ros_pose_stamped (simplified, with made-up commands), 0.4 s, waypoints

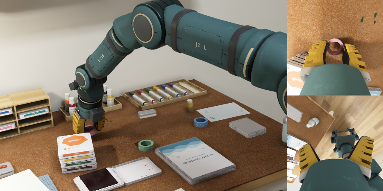R 503 100 250, 0 0 -100, 0 -100 0, 87. L 424 788 44, 22 24 -94, 75 -67 0, 38. Camera -639 235 613, 88 31 -37, 31 -95 -5
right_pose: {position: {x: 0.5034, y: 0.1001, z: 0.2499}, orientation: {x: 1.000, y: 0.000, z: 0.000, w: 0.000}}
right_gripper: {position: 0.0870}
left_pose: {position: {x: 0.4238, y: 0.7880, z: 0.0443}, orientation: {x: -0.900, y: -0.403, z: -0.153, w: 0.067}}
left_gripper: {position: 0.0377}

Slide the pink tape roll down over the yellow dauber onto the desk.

right_pose: {position: {x: 0.5034, y: 0.0998, z: 0.2500}, orientation: {x: 1.000, y: 0.000, z: 0.000, w: 0.000}}
left_pose: {position: {x: 0.4809, y: 0.7362, z: 0.0855}, orientation: {x: -0.903, y: -0.397, z: -0.151, w: 0.067}}
left_gripper: {position: 0.0298}
